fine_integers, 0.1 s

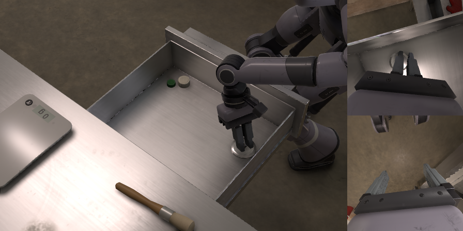R 341 2 863, 0 0 -100, 0 100 0, 94. L 344 525 725, -14 39 -91, 95 33 -1, 14. Camera 531 1201 1716, -1 -62 -78, -100 8 -5
34122,231,86322,-3,31416,7,9400,34448,52462,72545,-16107,-22555,-3419,1400

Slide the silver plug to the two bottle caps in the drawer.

34135,228,86318,-2,31414,3,9400,33362,52351,72176,-14653,-24110,-2576,1400
